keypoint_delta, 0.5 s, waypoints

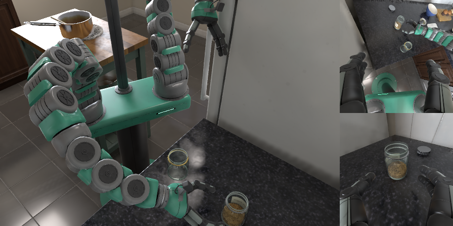R 121 691 390, 91 40 4, 4 0 -100, 96, tips 0 -56 146, 12 56 147, -12 56 147. L 115 417 786, 3 77 -63, -86 -30 -41, 126, tips 0 75 145, 12 -74 147, -12 -74 147. Camera 1663, 0 66 75, 100 0 0

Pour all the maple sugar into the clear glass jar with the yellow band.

R521509500500500493499500507t500507500i500497501m500497501 L500500500
